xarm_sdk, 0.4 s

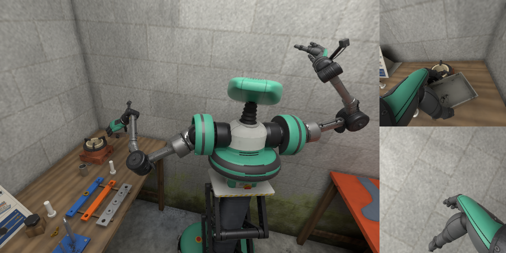R 205 -264 772, 86 44 25, 45 -89 3, 96, tips 15 -12 123, 21 106 124, 4 106 125, -13 107 122, -28 104 102. L 387 676 201, 44 6 -90, 13 -99 0, 77, tips 15 -2 124, 21 -94 125, 4 -94 125, -13 -95 122, -28 -100 105. Base. Camera -683 343 871, 86 -10 -51, -8 -100 5
right.set_servo_cartesian([205.1, -264.3, 772.5, 6.2, -75.4, -159.4])
right.set_gripper_position(850)
right.move_thumb(14.9, -12.1, 123.1)
right.move_index(21.1, 105.7, 124.2)
right.move_middle(3.9, 106.3, 125.3)
right.move_ring(-12.5, 106.7, 121.6)
right.move_little(-28.1, 104.4, 102.2)
left.set_servo_cartesian([387.3, 675.7, 201.1, -180.0, -26.2, 7.7])
left.set_gripper_position(683)
left.move_thumb(14.6, -2.1, 124.4)
left.move_index(21.1, -94.1, 125.4)
left.move_middle(4.2, -94.4, 125.2)
left.move_ring(-12.5, -94.7, 121.8)
left.move_little(-28.1, -99.8, 104.8)
base.move(0.0, 0.0, 0.0)

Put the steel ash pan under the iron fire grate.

right.set_servo_cartesian([204.9, -265.4, 772.3, 6.0, -75.4, -159.2])
right.move_thumb(14.9, -12.0, 123.1)
left.set_servo_cartesian([376.6, 646.4, 164.4, -180.0, -26.2, 17.0])
left.set_gripper_position(547)
left.move_thumb(16.0, -36.4, 120.9)
left.move_index(20.0, -76.5, 125.9)
left.move_middle(4.5, -85.0, 124.7)
left.move_ring(-12.4, -89.7, 122.6)
left.move_little(-28.1, -98.1, 105.6)
base.move(0.0, -0.1, 0.0)
